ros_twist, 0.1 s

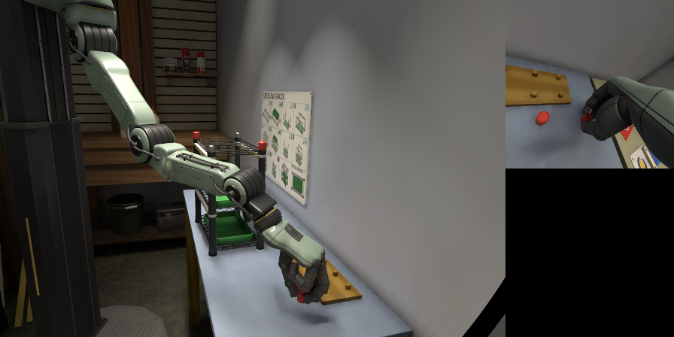R 735 -383 55, 3 -2 -100, 95 -32 4, 14, tips 19 40 148, 31 74 150, 8 73 149, -13 51 68. Base. Camera 685 -1016 476, -9 97 -23, 99 10 2

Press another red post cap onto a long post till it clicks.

twist: {linear: {x: 0.000, y: 0.000, z: 0.000}, angular: {x: 0.00, y: 0.00, z: 0.00}}
gripper: {position: 0.000}
thumb: {thumb_x: 0.000, thumb_y: 0.000, thumb_z: 0.000}
index: {index_x: 0.000, index_y: 0.000, index_z: 0.000}
middle: {middle_x: 0.000, middle_y: 0.000, middle_z: 0.000}
ring: {ring_x: 0.000, ring_y: 0.000, ring_z: 0.000}
cmd_vel: {linear: {x: 0.000, y: 0.000}, angular: {z: 0.00}}
